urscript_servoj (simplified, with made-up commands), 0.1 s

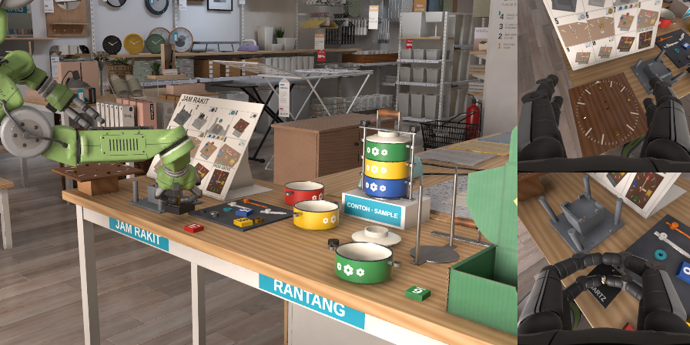R joints 33 -30 50 68 74 -88 37, 493 -248 60, 60 46 -65, 61 -79 0, 0, tips 18 -7 131, 18 5 131, -18 10 131, -18 -10 131. L joints 11 -31 71 66 62 -86 67, 581 150 209, 61 -46 -64, -60 -80 0, 126, tips 18 74 147, 18 -74 147, -18 -74 147, -18 74 147. Torso joints 779. Base. Camera -681 -1259 462, 82 53 -22, 55 -84 0
right: servoj([0.5685, -0.5240, 0.8705, 1.1814, 1.2856, -1.5273, 0.6411])
right: rq_move(255)
right: set_thumb([0.018, -0.007, 0.131])
right: set_index([0.018, 0.005, 0.131])
right: set_middle([-0.018, 0.010, 0.131])
right: set_ring([-0.018, -0.010, 0.131])
left: servoj([0.1956, -0.5388, 1.2462, 1.1594, 1.0787, -1.5033, 1.1618])
left: rq_move(0)
left: set_thumb([0.018, 0.074, 0.147])
left: set_index([0.018, -0.074, 0.147])
left: set_middle([-0.018, -0.074, 0.147])
left: set_ring([-0.018, 0.074, 0.147])
set_torso([0.779])
set_base([0.000, 0.000, 0.0000])

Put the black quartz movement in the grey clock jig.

right: servoj([0.4596, -0.4949, 0.9140, 1.1826, 1.2218, -1.4748, 0.7688])
right: set_thumb([0.018, -0.006, 0.130])
right: set_index([0.018, 0.002, 0.129])
right: set_middle([-0.018, 0.007, 0.129])
right: set_ring([-0.018, -0.006, 0.129])
left: servoj([0.1955, -0.5376, 1.2457, 1.1582, 1.0786, -1.5031, 1.1617])
set_base([0.000, 0.000, 0.0001])
